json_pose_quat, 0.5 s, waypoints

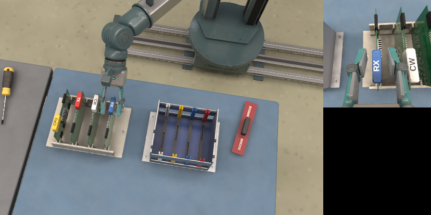R 859 -445 116, 74 1 -68, 0 -100 -2, 36. Base. Camera 1265 -276 1182, -38 -2 -92, -14 99 4
{"arm": {"position": [0.859, -0.445, 0.116], "rotation": [0.007, -0.916, 0.006, -0.401], "gripper": 0.036}, "base": [0.000, 0.000, 0.000]}

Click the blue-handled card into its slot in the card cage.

{"arm": {"position": [0.859, -0.445, 0.115], "rotation": [0.004, -0.917, 0.004, -0.399], "gripper": 0.000}}
